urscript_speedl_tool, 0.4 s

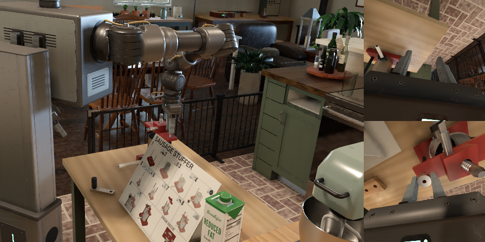R -6 620 1515, 0 100 0, -32 0 95, 28. L -475 677 1552, 40 87 30, -61 0 80, 56. Base. Camera 852, 2 36 93, 100 -7 0

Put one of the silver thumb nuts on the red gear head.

speedl(in_tool([-0.001, 0.001, 0.021, 0.00, 0.00, 0.00]), a=5) # right
rq_move(255) # right
speedl(in_tool([0.000, 0.000, 0.000, 0.00, 0.00, 0.00]), a=5) # left
rq_move(126) # left
set_base([0.000, 0.000, 0.000])
